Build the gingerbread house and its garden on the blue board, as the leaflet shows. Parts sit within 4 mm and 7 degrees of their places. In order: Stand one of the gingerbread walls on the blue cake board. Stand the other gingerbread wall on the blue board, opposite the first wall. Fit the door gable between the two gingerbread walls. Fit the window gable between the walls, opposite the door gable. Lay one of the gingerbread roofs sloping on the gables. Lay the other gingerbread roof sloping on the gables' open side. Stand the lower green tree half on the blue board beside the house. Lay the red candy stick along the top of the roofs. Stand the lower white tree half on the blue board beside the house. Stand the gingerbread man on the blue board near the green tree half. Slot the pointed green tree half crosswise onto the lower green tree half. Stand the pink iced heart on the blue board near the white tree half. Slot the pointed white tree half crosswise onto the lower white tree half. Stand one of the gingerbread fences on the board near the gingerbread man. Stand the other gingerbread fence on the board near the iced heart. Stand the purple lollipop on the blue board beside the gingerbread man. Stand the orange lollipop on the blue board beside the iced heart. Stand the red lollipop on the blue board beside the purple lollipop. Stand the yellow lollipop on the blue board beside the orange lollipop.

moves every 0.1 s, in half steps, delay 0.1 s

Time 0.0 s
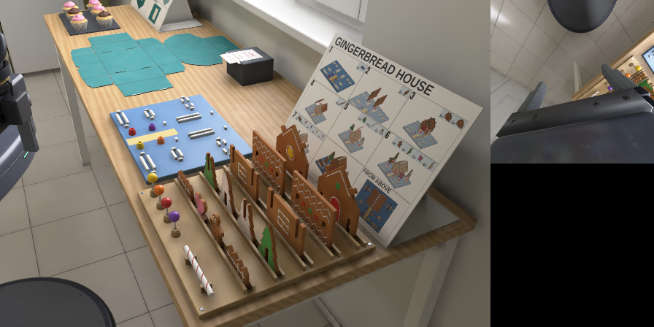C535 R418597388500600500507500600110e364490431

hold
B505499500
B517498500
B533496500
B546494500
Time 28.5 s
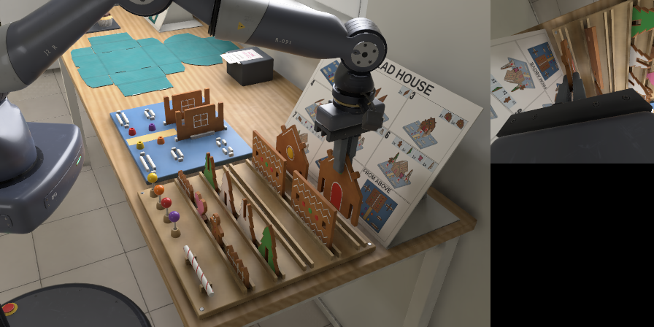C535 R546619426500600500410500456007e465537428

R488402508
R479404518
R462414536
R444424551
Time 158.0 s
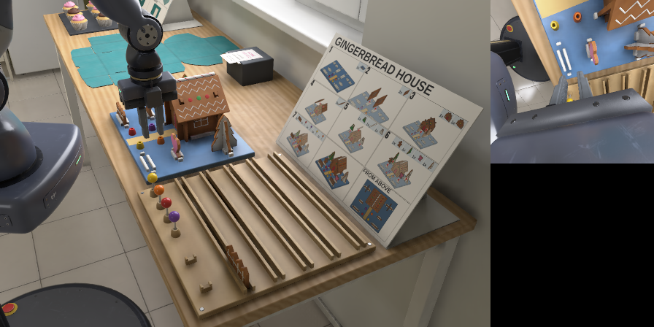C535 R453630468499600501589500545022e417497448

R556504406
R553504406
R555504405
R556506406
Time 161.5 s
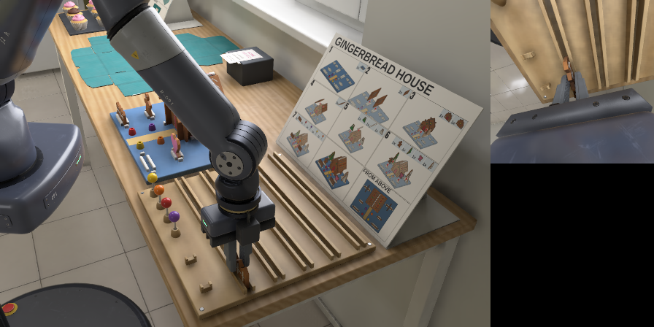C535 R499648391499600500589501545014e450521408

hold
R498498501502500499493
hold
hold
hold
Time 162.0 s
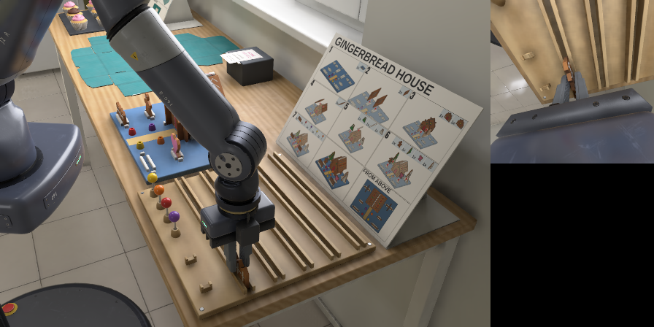C535 R499648391500600501589500545014e450521408

hold
hold
hold
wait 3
R497490500
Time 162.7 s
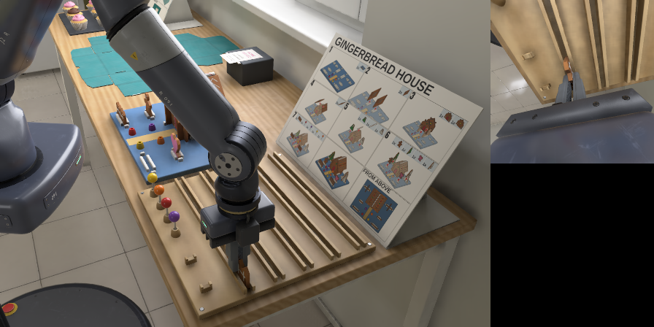C535 R499648391500600501589500545007e450521408

R497478500
R499462498
R498452501
R491448511
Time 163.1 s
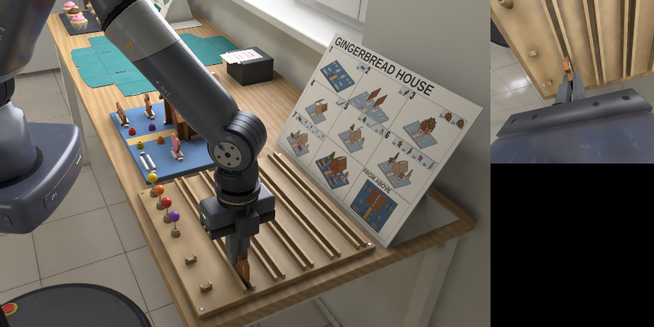C535 R499642391500600501589500545007e448519408

R483452526
R468458549
R454464569
R445472583
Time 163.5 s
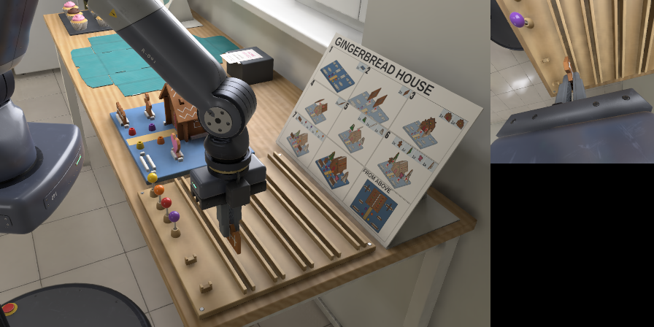C535 R494632399500600501589500545007e441511413

R441480588
R440482592
R438484593
R440486592
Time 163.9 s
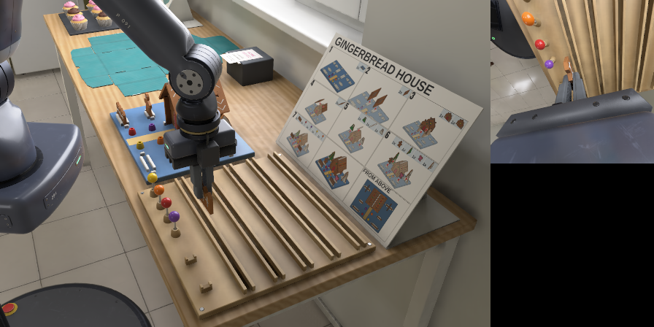C535 R481628418500600500589500545007e431502424

R440490592
R441494591
R441496591
R440502592
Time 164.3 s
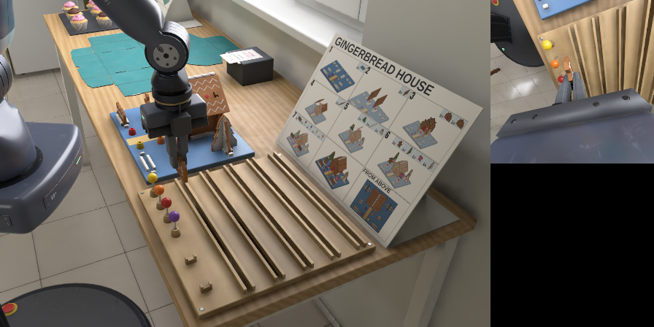C535 R468626438500600500589500545007e422497433

R440506592
R440512592
R443518590
R447534583
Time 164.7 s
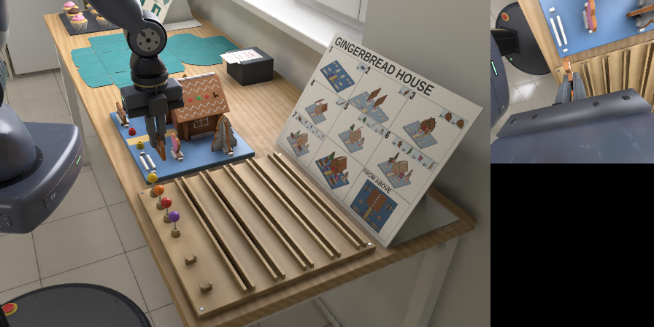C535 R455628458500600500589500545007e416495442

R454548572
R468548552
R481538530
R492522512
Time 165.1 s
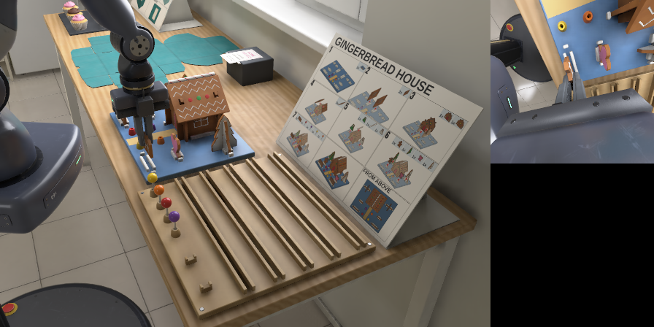C535 R446637472500600500589500545007e419499453

hold
R500500500
hold
hold
hold
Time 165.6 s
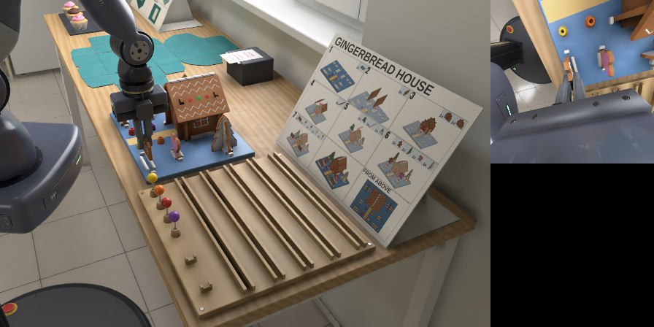C535 R445639473500600500589500545007e421500456

R500500497
R502500496
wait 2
R499498498
hold
R499504498
R499514498
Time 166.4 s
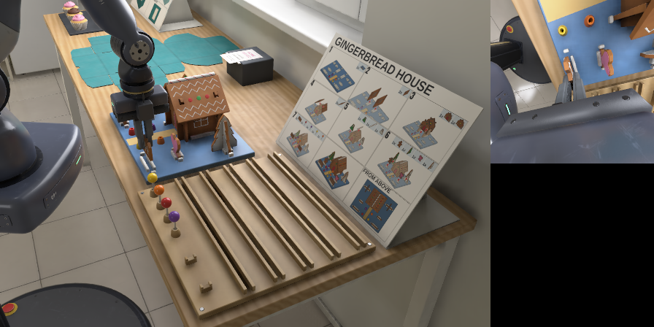C535 R446639473500600500589500545007e422500456

R497520500501500502500
R499520498
R499518498
R499514498
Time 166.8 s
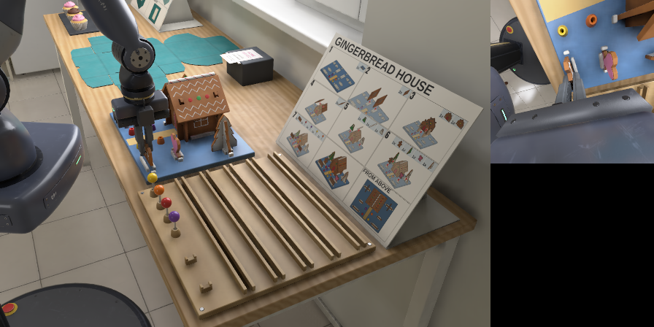C535 R446643473499600501589501545007e425503458

R499512498
R500510497
R499510498
R500508500
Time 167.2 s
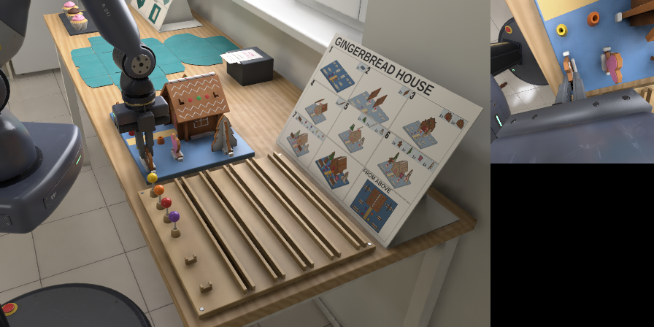C535 R445646473499600501589501545007e428505460

R500506500500500500507
hold
hold
hold
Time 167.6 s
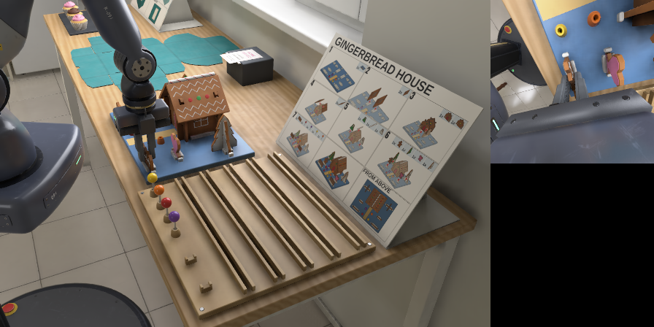C535 R446647473499600501589501545014e429506461

hold
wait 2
R499486498
R499472498
R500464497
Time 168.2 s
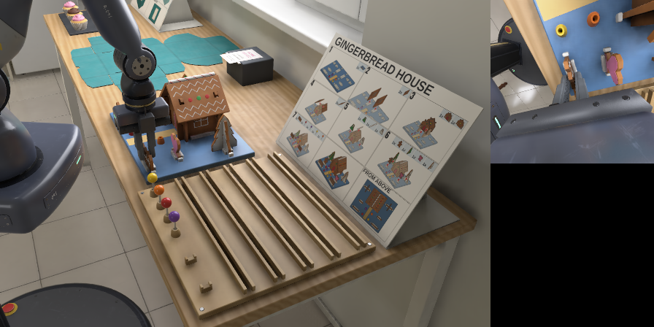C535 R446645473499600501589501545014e428505460

R499464496500498500500
R501468492500492500500
R505472485497484500518
R509476471496474498500
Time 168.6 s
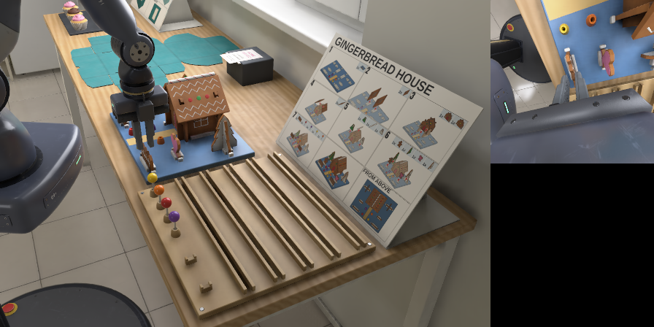C535 R446638472499600500587501549014e422500455

R513478460496466498500
R516482452494464500500
R519486449494462500500
R521490448494462500500
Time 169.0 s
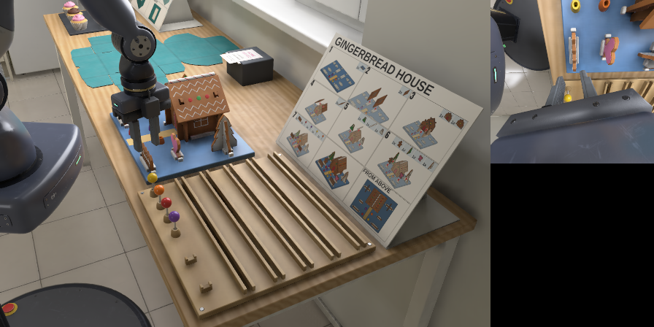C535 R449634463500600497572502569032e419498450

R521490448494464500500
R521492448494464500500
R519494446494462500500
R518496447494462500500
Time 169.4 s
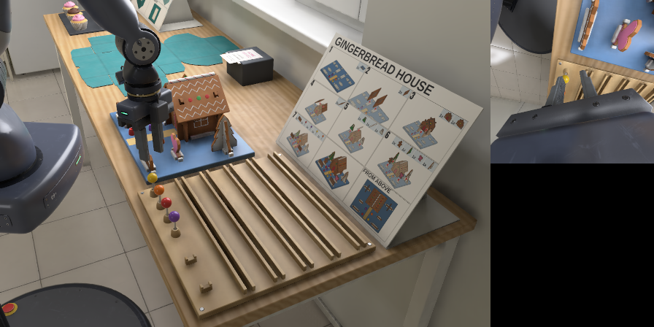C535 R454632452501600493550505586032e419497444

R519496449494464500500
R519498449494464500500
R521500448494462500500
R519502449494464500500
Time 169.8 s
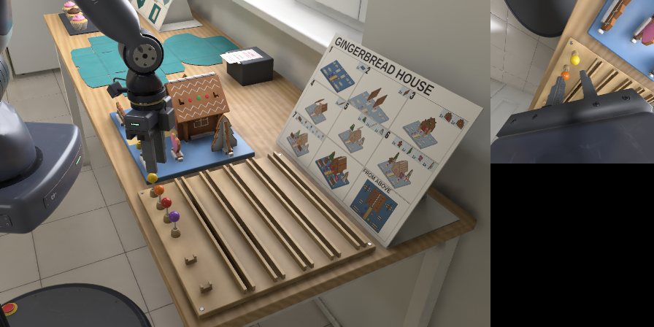C535 R458632441504600491524508597032e420496439

R519502449493464498500
R519502449493462498500
R518504447494462500500
R519506449494464500500
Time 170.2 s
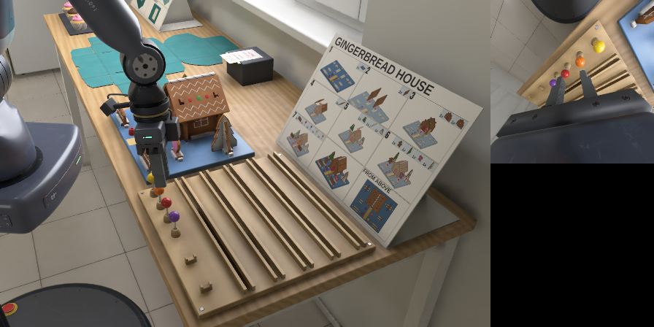C535 R463632430507599488496512599032e422497434

R519506449494464500500
R519506455494464500500
R516506460494464500500
R510506472496470498500
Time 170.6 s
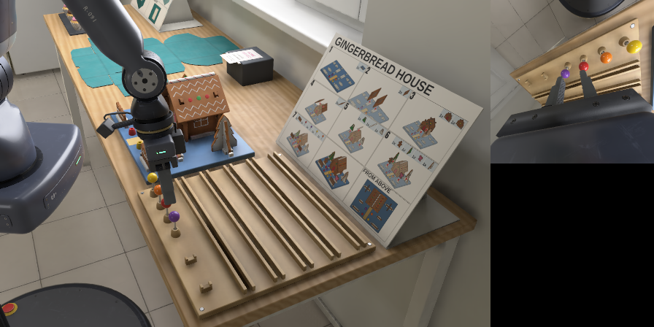C535 R467634419511599487469516594032e425498429

R505506485497480500500
R502504493497490500500
R500500497
hold
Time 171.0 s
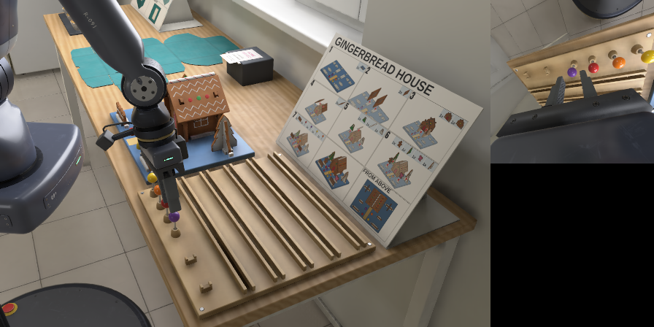C535 R468635416513598487457518589032e427499427

hold
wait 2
R500510497
R502522496
R503530495
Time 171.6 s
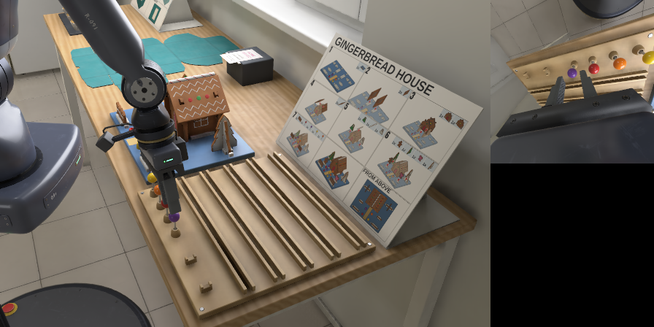C535 R468637416513598487457518589032e428500427

R503532495500498500494
R502526496
R500516497
R502506499
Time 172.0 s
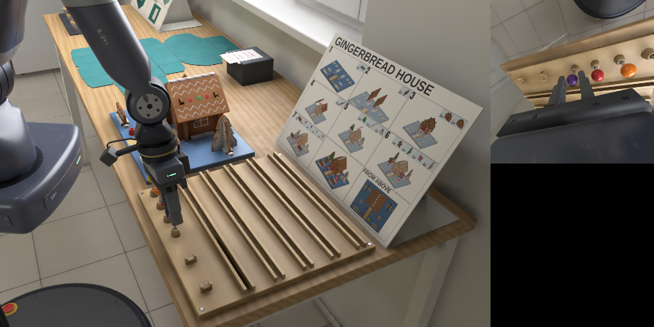C535 R469643415513598487456517588026e435504426

hold
R500500500
R499500498500500500490
hold
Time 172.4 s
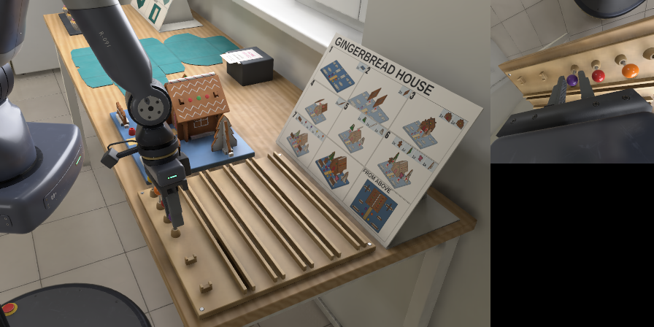C535 R469643415513598487456518588026e436505425

hold
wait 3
R498490501
R498476501
R497452503
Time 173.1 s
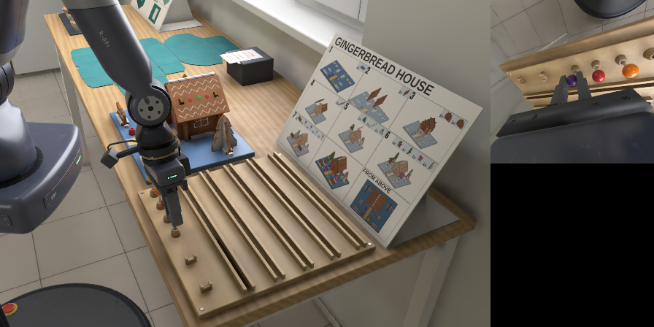C535 R469643415513598487456518588019e435504426

R497432508
R491424529
R484426551
R478442575501500502500
